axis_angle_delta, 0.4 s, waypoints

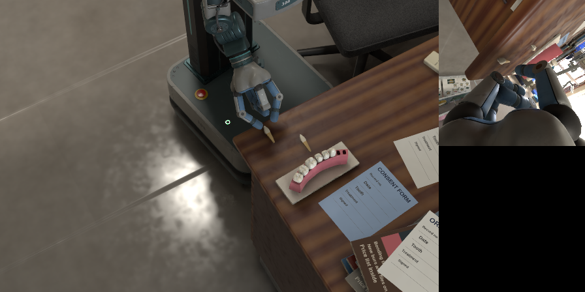R 395 -275 54, 77 -16 -62, 61 -9 79, 0, tips 0 22 128, 22 0 158, 0 -18 95, -22 0 158. Base. Camera 1132 -944 1737, -39 27 -88, 62 78 -3

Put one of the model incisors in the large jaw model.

position: 0.0 0.0 -0.7; rotation: 0.76 -0.36 0.54 1.8; thumb: 0.0 0.7 -0.7; middle: 0.0 -0.5 0.1
